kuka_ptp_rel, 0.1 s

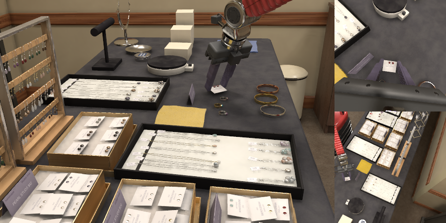R joints -45 58 62 -7 35 14, 627 585 785, 35 25 -90, 59 -81 0, 49. Camera -457 549 1210, 89 16 -43, 17 -99 -3

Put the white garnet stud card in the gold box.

PTP_REL {A1 -0.17, A2 -0.96, A3 -0.13, A4 0.05, A5 1.11, A6 0.03}
GRIP(48.6)
